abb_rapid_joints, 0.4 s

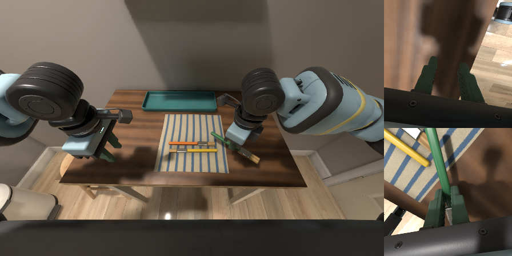R joints 112 38 -77 121 85 -100 31, 428 -138 59, 0 -1 -100, 78 -62 1, 11. L joints 124 57 -84 133 94 -94 -15, 388 226 89, 0 1 -100, -100 1 0, 32. Torso joints 314. Base. Head 0 53. Camera 217 0 426, 60 0 -80, 0 -100 0
T_ROB_R: MoveAbsJ [111.9,37.8,-77.4,121.2,85.2,-99.8,30.6], vmax, fine, tool0;
T_ROB_R: g_MoveTo 10.8;
T_ROB_L: MoveAbsJ [123.7,57.1,-84.5,133.1,94.3,-94.5,-14.8], vmax, fine, tool0;
T_ROB_L: g_MoveTo 32.3;
Set_torso [314.3];
Set_base [0.0,0.0,0.0];
Set_head [0.0,52.8];

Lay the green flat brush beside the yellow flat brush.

T_ROB_R: MoveAbsJ [113.1,17.5,-81.5,113.5,83.1,-99.0,11.0], vmax, fine, tool0;
T_ROB_R: g_MoveTo 0.5;
T_ROB_L: MoveAbsJ [123.8,57.2,-84.4,133.1,94.4,-94.5,-14.7], vmax, fine, tool0;
Set_base [0.2,0.0,0.0];
Set_head [0.0,52.7];
